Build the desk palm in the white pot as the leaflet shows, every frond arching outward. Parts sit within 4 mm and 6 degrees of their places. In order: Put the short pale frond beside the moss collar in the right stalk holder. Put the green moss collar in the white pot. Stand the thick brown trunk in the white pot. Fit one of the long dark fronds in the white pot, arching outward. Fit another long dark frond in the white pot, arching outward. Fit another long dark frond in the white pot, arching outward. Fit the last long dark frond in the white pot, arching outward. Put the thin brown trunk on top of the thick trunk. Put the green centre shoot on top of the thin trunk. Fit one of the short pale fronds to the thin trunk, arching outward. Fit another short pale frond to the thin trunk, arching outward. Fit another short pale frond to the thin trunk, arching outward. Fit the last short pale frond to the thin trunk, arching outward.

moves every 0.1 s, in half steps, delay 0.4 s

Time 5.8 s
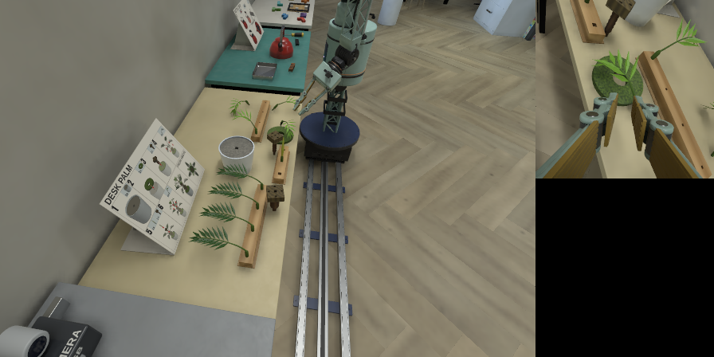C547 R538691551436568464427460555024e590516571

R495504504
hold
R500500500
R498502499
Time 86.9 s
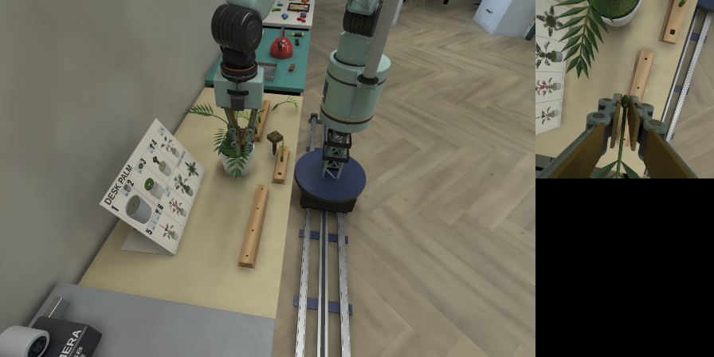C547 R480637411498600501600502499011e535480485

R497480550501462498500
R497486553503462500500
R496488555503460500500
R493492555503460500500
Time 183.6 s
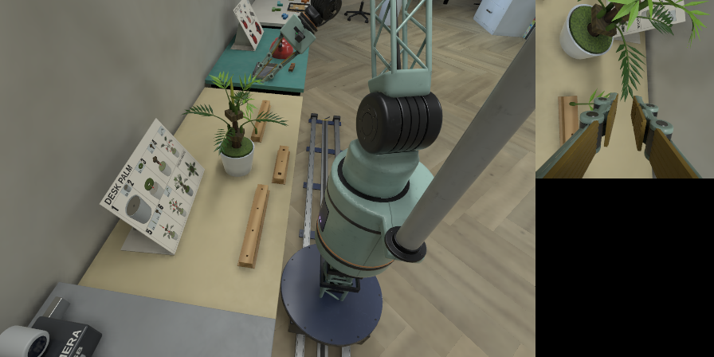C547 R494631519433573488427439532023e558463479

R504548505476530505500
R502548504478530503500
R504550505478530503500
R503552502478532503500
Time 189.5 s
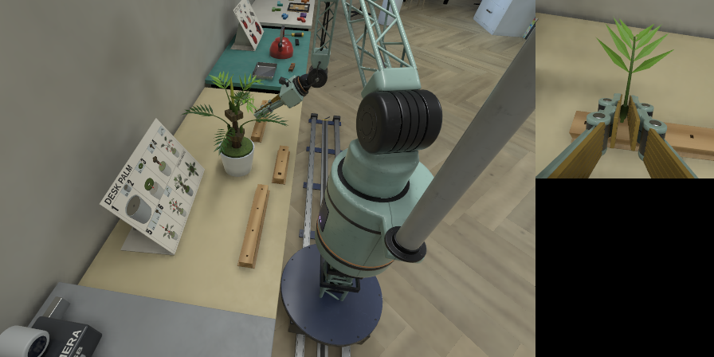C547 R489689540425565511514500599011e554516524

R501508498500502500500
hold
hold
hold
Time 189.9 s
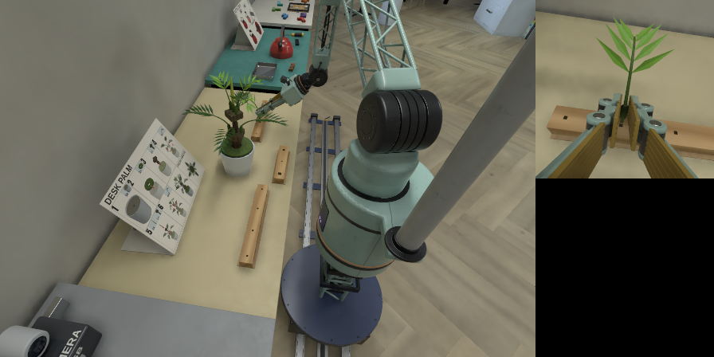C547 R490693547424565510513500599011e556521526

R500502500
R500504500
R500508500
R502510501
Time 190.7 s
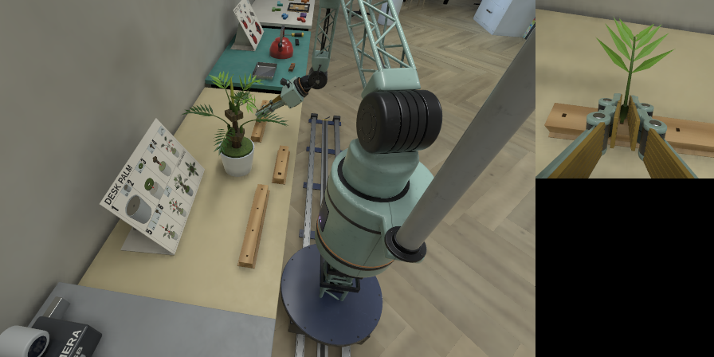C547 R490695547424565511514500599011e556523527

R500512500
R500512500
R500512500
R500510500
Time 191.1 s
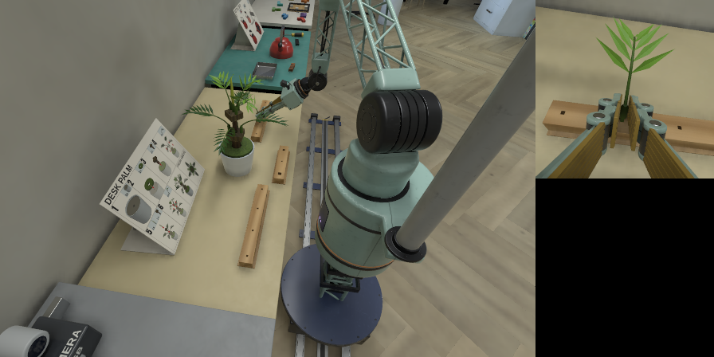C547 R491697547424565511514500599011e556525528

R500510500
R500510500
R500506500
hold
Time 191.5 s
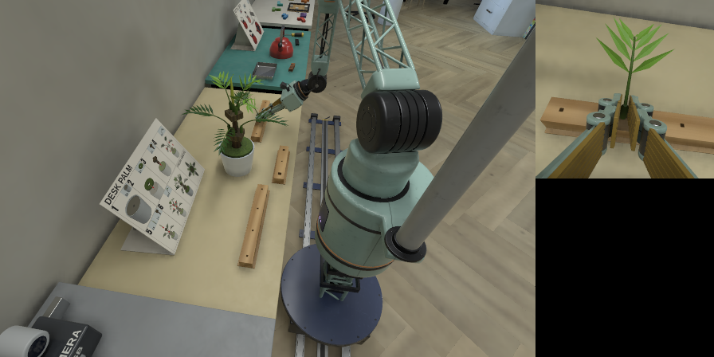C547 R491700547424565511514500599011e555527529

hold
hold
R500502500498500499514
R500502500498500499507
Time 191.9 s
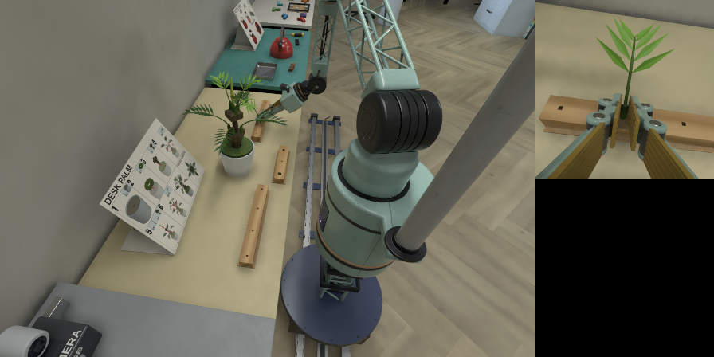C547 R491701547424564511514500599011e555529530

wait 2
R502498501
R506494499
R511490499
R522480497
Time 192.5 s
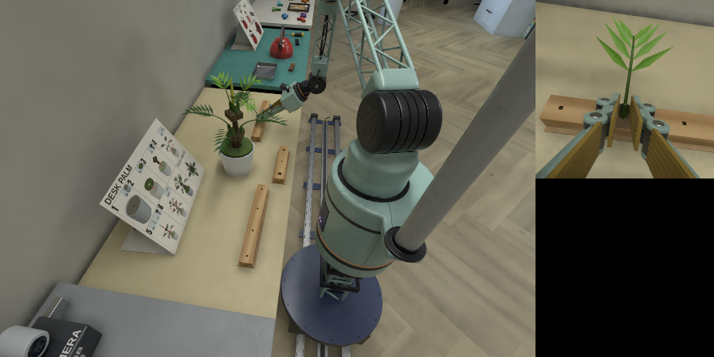C547 R491701547425565510514501599018e555529530

R532472497
R540466493
R540466493500498500500
R535472497
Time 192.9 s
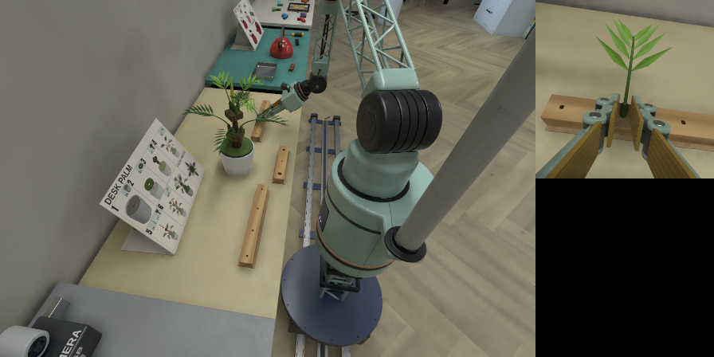C547 R492700547425565511514500599018e556528530

R524480495
R511492499
hold
hold
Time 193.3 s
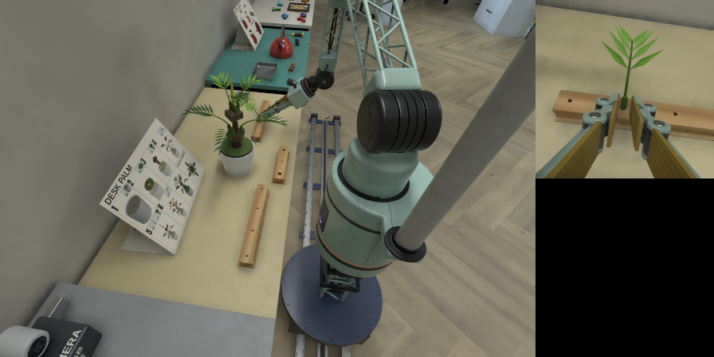C547 R499694546425565511515500599018e563521527

hold
R494494501496498499505
R492488504491494495500
R489484504486492489500
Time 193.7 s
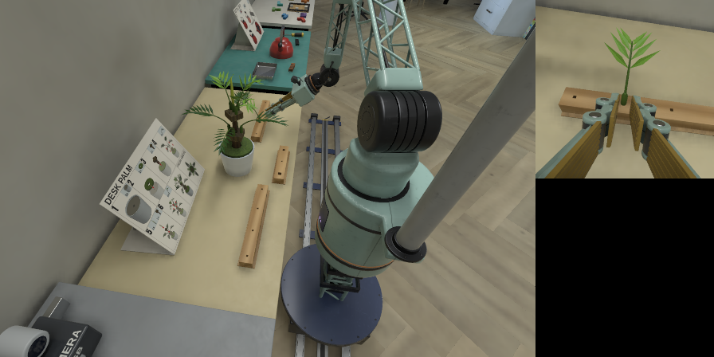C547 R503691545425565511514500599018e567519526

R489486504482490484500
R488486503481488478500
R486484505482488474500
R486484505486490466500
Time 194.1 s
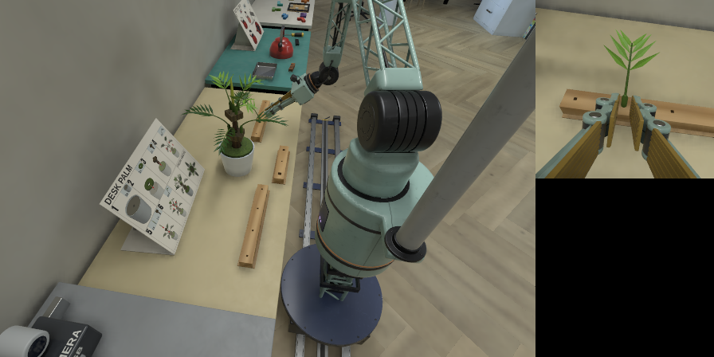C547 R502690545425566507512503599019e566517525

R485486503489492461500
R483490502493494460500
R482492504499496459500
R480496503502496458500
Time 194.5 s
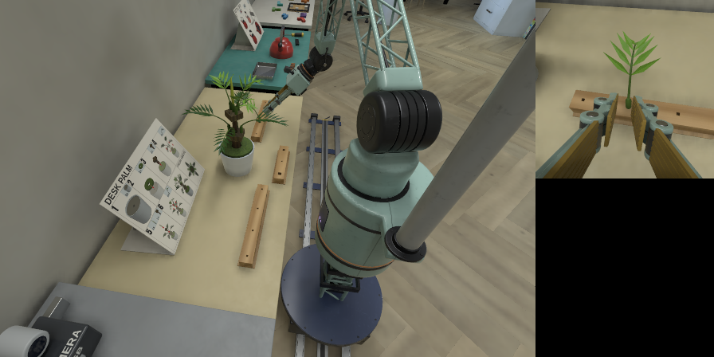C547 R499687546434575493506514599023e558510521

R479498501506498459500
R479504501509500462500
R480508497512502464500
R480512497513504470500
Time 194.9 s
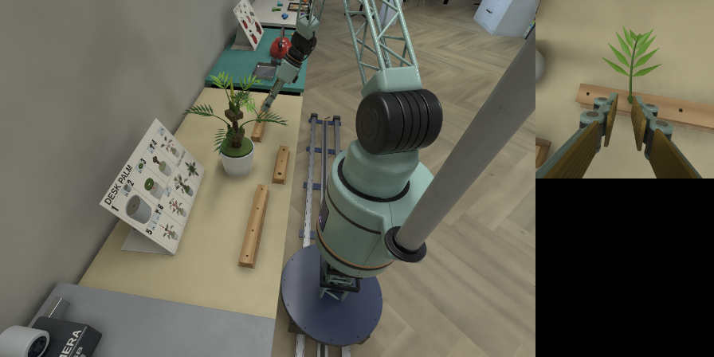C547 R496685547456588486506519598023e544502513

R482512497514504475500
R485512496512502481500
R485510496511502486500
R488510499509502489500
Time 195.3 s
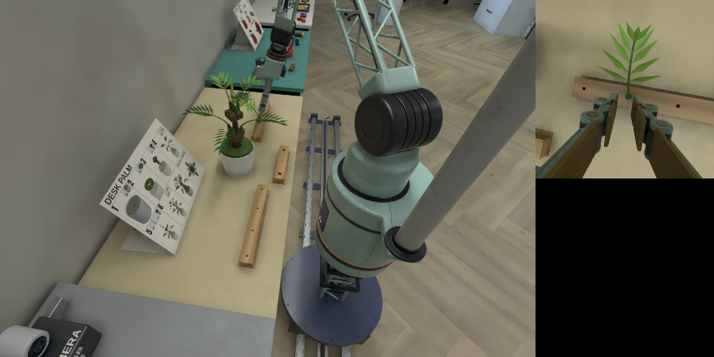C547 R493685547479597490510513599023e528498506

R490508500509502492500
R493506500
hold
hold
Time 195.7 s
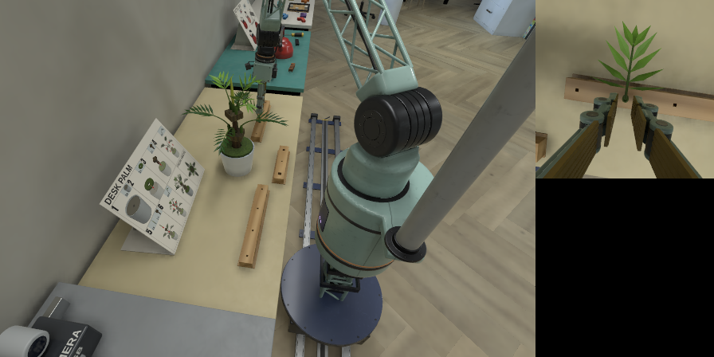C547 R489687547492600498513503599023e518498501

hold
R500516500
R499536502
R499548502
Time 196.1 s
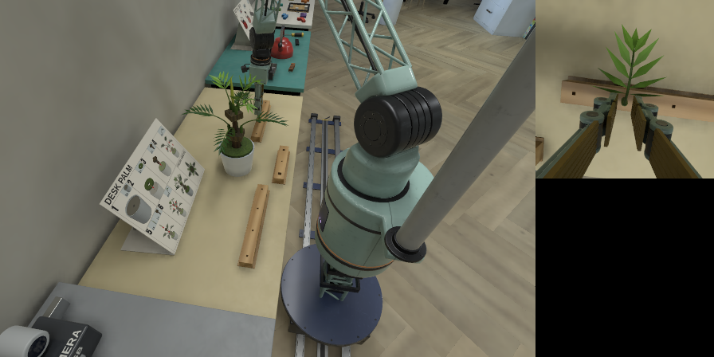C547 R488689547495600501515499599023e514498500

R498546499
R498534499
R498526499
R500514500
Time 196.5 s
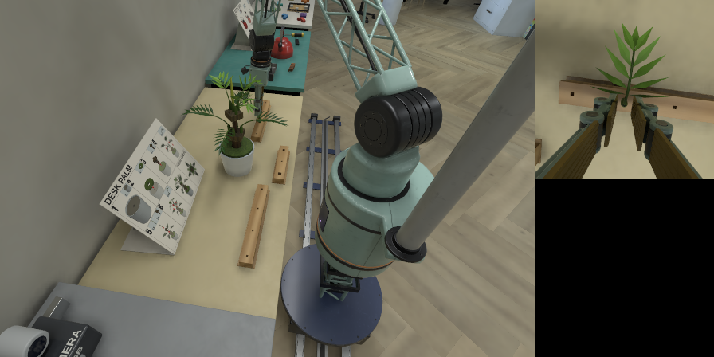C547 R487692547495600501514499599023e514500501

R500508500
hold
hold
R500500500499500502477
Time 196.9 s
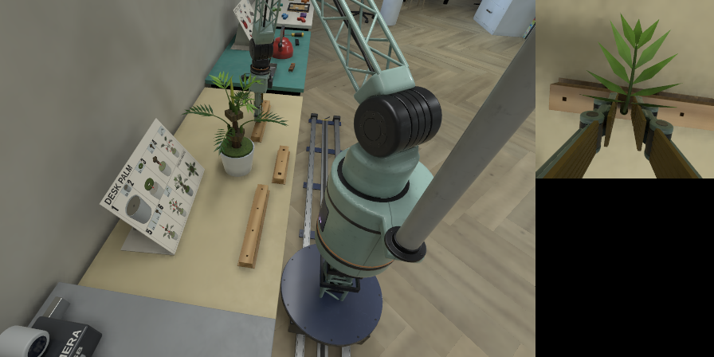C547 R487700547496600501514499599023e512507505

hold
hold
hold
R500498500
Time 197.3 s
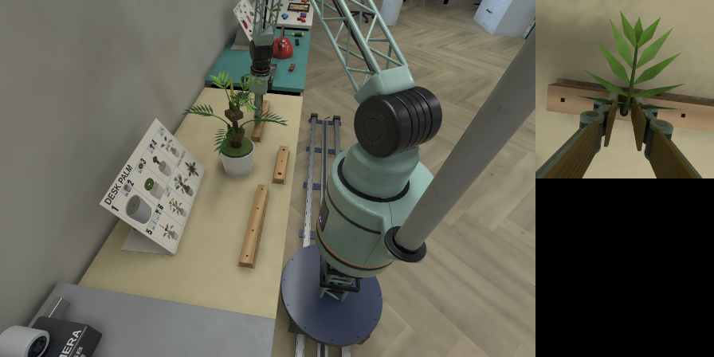C547 R487701547495600501514499599023e511507505

R500494500
R500488500
R500480500
R500472500
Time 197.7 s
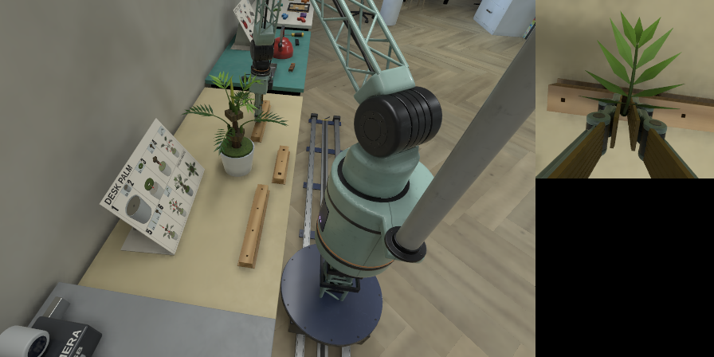C547 R487701547495600501514500599011e512507506

R500464500
R500462500
R500474500
hold
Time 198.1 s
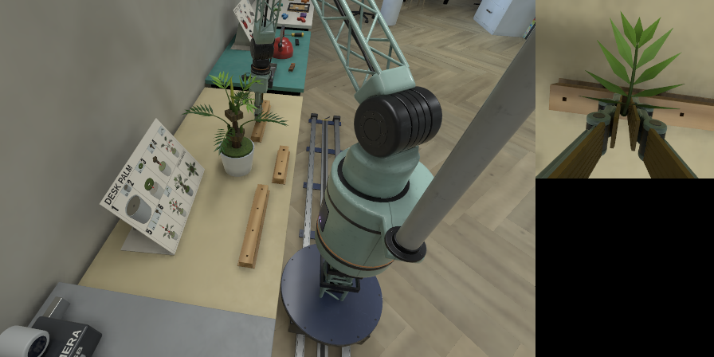C547 R487699547495600501514500599011e512506505

hold
hold
R499482502
R497462500
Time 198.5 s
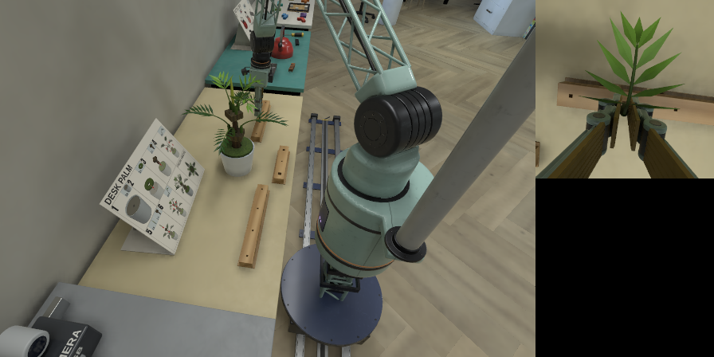C547 R487691547495600501515500599011e514500501

R500440497501498498500
R499432494
R499416489502496501500
R498406483503494502500
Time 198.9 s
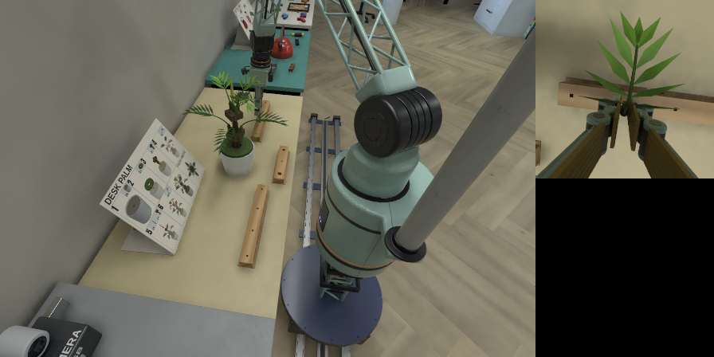C547 R487691547495600501514500599011e514500501

R497398475503492502500
R495396471503490502500
R494394465502490501500
R492394464502488501500
